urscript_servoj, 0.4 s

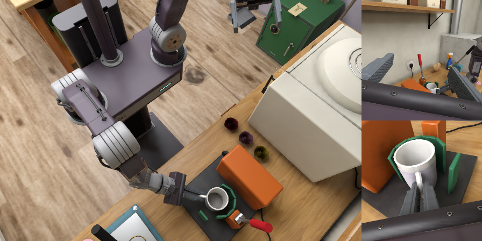R joints 1 65 114 140 56 1, 540 -60 74, 65 51 -56, 61 -79 -1, 9. L joints 80 14 113 66 113 34, 311 330 509, 74 -67 -7, -67 -71 -23, 110. Torso joints 796. Camera 584 -206 1029, -32 28 -90, 65 76 1
servoj([0.0240, 1.1412, 1.9907, 2.4449, 0.9698, 0.0187]) # right
rq_move(234) # right
servoj([1.3923, 0.2444, 1.9714, 1.1524, 1.9643, 0.5888]) # left
rq_move(0) # left
set_torso([0.796])

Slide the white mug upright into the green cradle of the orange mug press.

servoj([-0.0257, 1.1623, 1.9670, 2.5469, 0.9764, 0.0128]) # right
rq_move(254) # right
